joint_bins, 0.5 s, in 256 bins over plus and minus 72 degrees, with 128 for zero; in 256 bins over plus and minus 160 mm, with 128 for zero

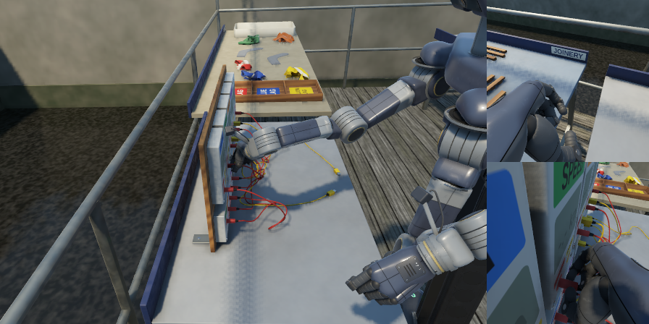R joints -33 73 -22 20 -27 -89 131, 679 43 192, 52 6 -85, 17 -98 4, 1, tips 12 37 105, 18 59 109, 6 46 62, -10 43 56, -22 42 50. L joints 57 22 29 122 44 -115 6, 296 462 242, 49 -37 -79, -64 -77 -3, 15, tips 17 -26 106, 17 -68 108, 7 -44 74, -10 -40 66, -22 -39 60. Torso joints 614. Base. Camera 390 964 809, 22 -82 -53, -97 -24 -3

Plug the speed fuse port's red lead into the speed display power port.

131 120 128 148 127 118 123 18 121 103 144 122 154 146 128 127 129 128 128 128 128 128 128 129 128 129 129 129 127 128 40 128 128 128 128 128 128 128 128 128 128 128 128 128 128 128 128 128 128 128
